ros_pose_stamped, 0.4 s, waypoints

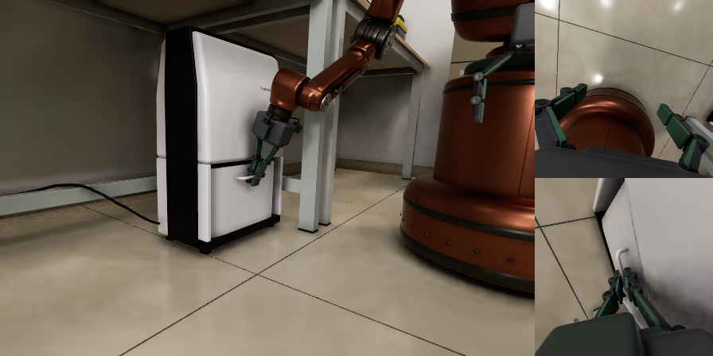R 359 -587 186, 1 -39 -92, 1 -92 39, 6. L 353 -9 351, 0 0 -100, 0 -100 0, 138. Camera 1029 -55 335, -80 -58 -17, -59 81 3
right_pose: {position: {x: 0.3590, y: -0.5867, z: 0.1860}, orientation: {x: 0.980, y: 0.008, z: 0.001, w: 0.201}}
right_gripper: {position: 0.0060}
left_pose: {position: {x: 0.3532, y: -0.0088, z: 0.3514}, orientation: {x: -1.000, y: 0.000, z: 0.000, w: 0.000}}
left_gripper: {position: 0.1380}

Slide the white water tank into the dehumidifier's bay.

right_pose: {position: {x: 0.3583, y: -0.5910, z: 0.1867}, orientation: {x: 0.979, y: 0.008, z: 0.001, w: 0.204}}
right_gripper: {position: 0.0292}
left_pose: {position: {x: 0.3531, y: -0.0089, z: 0.3517}, orientation: {x: -1.000, y: 0.001, z: 0.000, w: 0.000}}
